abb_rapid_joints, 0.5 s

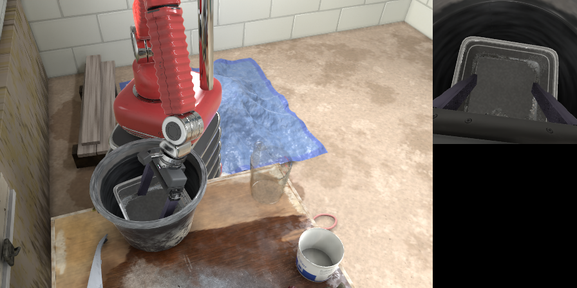R joints -38 26 121 -44 35 -65, 467 214 69, 31 -26 -91, -64 -77 0, 123. Camera 987 608 917, -67 -26 -69, -37 93 1
MoveAbsJ [-38.2,26.5,121.4,-43.6,35.1,-65.1], vmax, fine, tool0;
g_MoveTo 122.6;

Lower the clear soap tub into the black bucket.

MoveAbsJ [-38.2,26.9,121.4,-44.0,34.8,-64.6], vmax, fine, tool0;
g_MoveTo 112.6;
